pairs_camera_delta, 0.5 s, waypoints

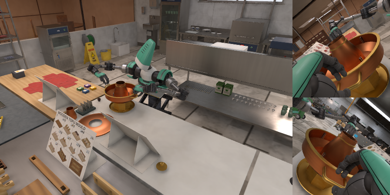R -391 -142 1890, 40 89 24, 69 -11 -72, 25, tips 15 27 124, 23 67 125, 6 67 125, -10 41 64, -22 40 58. L -79 -30 1672, -33 61 72, 73 65 -21, 24, tips 15 -27 125, 24 -66 125, 6 -66 125, -10 -40 65, -22 -40 58. Base. Camera 981, 0 -88 -48

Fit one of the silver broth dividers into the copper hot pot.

R: position x=+0 y=-4 z=-3 rotation rx=+0.1 ry=+0.2 rz=+0.0 index index_x=+0 index_y=+0 index_z=+0 middle middle_x=+0 middle_y=+0 middle_z=-1 ring ring_x=+0 ring_y=-1 ring_z=+1 little little_x=+1 little_y=-1 little_z=+2 | L: position x=-1 y=-4 z=-2 grip=-1 thumb thumb_x=+0 thumb_y=+0 thumb_z=+0 index index_x=+0 index_y=+0 index_z=+0 middle middle_x=+0 middle_y=+0 middle_z=+0 ring ring_x=+0 ring_y=+0 ring_z=+1 little little_x=+1 little_y=+1 little_z=+2 | base forward=+0 left=+0 turn_left=+0.0
